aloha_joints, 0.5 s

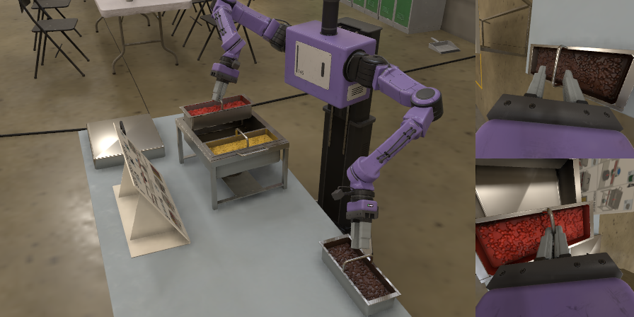R joints 131 45 59 122 68 66 -23, 511 -107 283, 51 17 -84, 86 -16 49, 7. L joints 98 82 62 82 37 52 -13, 553 666 121, 49 49 -73, -20 -74 -64, 36. Torso joints 734. Base. Camera 1472 1359 1092, -50 -69 -52, -81 59 -2
[1.708, 1.435, 1.083, 1.434, 0.653, 0.909, -0.224, 0.38, 2.295, 0.783, 1.035, 2.132, 1.185, 1.161, -0.403, 0.08, 0.734, 0.000, 0.000, 0.000]

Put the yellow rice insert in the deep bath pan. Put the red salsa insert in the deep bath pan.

[1.709, 1.439, 1.084, 1.438, 0.650, 0.909, -0.223, 0.38, 2.263, 0.781, 1.011, 2.152, 1.131, 1.130, -0.350, 0.00, 0.734, 0.000, 0.000, 0.000]
